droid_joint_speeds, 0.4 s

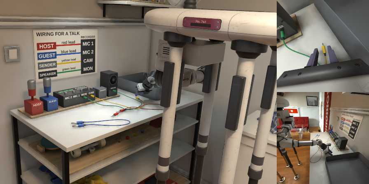R joints 95 85 -103 105 -128 41 43, 749 -362 40, 68 -18 -71, -26 -96 -1, 31. Torso joints 636. Base. Camera -467 974 600, 65 -71 -29, -73 -69 5

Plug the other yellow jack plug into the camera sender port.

[-0.06, -0.11, -0.04, -0.09, -0.15, 0.01, 0.06, 0.72, 0.000, 0.000, 0.000, 0.000]
